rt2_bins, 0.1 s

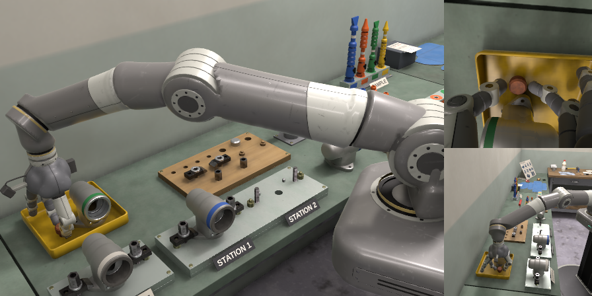R 804 148 860, 0 1 -100, 92 -39 0, 34, tips 0 -30 176, 30 99 175, 0 27 178, -30 100 175. Camera 28 748 1567, 42 -76 -50, -89 -46 -5

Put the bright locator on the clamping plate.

0 128 128 128 128 128 128 188 128 128 128 128 130 127 128 128 128 128 128 128
